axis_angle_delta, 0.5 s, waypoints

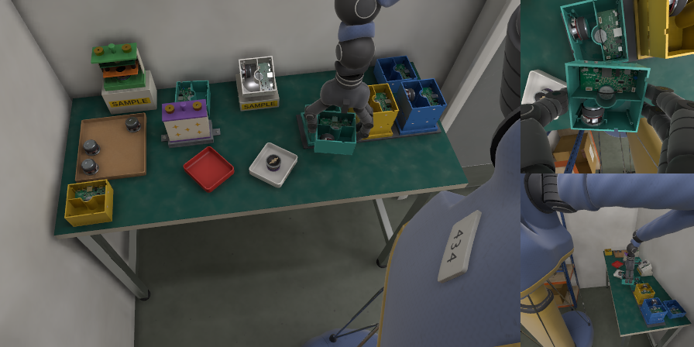R 286 -559 124, 1 0 -100, -99 -17 -1, 95, tips 0 -61 177, 15 56 178, -15 56 178. Base. Camera 286 126 980, 15 -50 -85, -96 -27 -1

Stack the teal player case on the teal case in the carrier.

position: 3.8 -5.7 2.1; rotation: 0.01 0.00 -1.00 53.8; gripper: 8.0; thumb: 0.0 1.5 -0.1; index: 0.0 -1.1 -0.1; middle: 0.0 -1.3 -0.1
base: 0.0 0.0 0.0
